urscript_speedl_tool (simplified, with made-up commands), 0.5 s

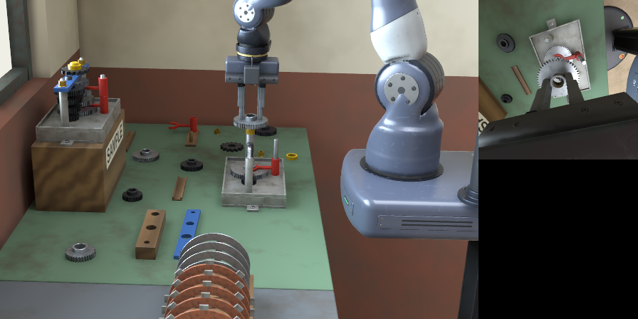R 35 504 1581, 0 100 1, 100 0 -3, 27. Camera 669, 1 36 93, 100 -2 0

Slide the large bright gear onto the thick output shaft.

speedl(in_tool([0.003, 0.000, 0.027, 0.00, 0.00, 0.00]), a=5)
rq_move(214)
